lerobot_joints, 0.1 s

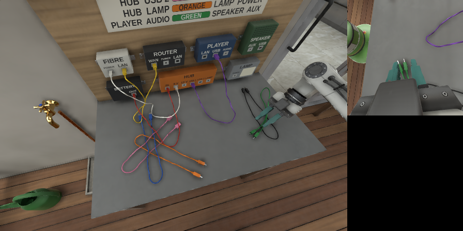R joints 83 58 -83 90 91 -101 -95, 712 -259 96, -13 54 -83, 97 23 0, 29. Torso joints 494. Base. Head -14 57. Camera 510 178 602, 53 -13 -84, -24 -97 0
{"j1.pos": 83.5, "j2.pos": 58.0, "j3.pos": -82.9, "j4.pos": 90.3, "j5.pos": 91.4, "j6.pos": -100.7, "j7.pos": -95.4, "grip.pos": 31, "t1.pos": 494.4, "forward.pos": 0.0, "left.pos": 0.0, "turn_left.pos": 0.0, "pan.pos": -14.0, "tilt.pos": 57.0}

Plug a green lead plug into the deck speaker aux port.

{"j1.pos": 83.1, "j2.pos": 57.7, "j3.pos": -84.0, "j4.pos": 88.1, "j5.pos": 90.2, "j6.pos": -100.5, "j7.pos": -98.9, "grip.pos": 31, "t1.pos": 494.6, "forward.pos": -0.1, "left.pos": 0.0, "turn_left.pos": 0.0, "pan.pos": -14.0, "tilt.pos": 57.0}
